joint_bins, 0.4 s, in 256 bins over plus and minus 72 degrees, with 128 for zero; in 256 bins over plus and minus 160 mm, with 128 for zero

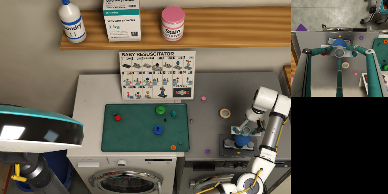R joints 91 76 -70 56 -101 105 96, 487 -668 207, 0 1 -100, 47 88 1, 51, tips 0 -32 200, 28 16 200, -28 16 200. Torso joints 366. Base. Camera -194 -260 1564, 54 5 -84, 4 -100 -4

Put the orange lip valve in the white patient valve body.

134 129 131 137 127 139 120 43 128 136 128 122 124 128 134 124 128 128 128 128 128
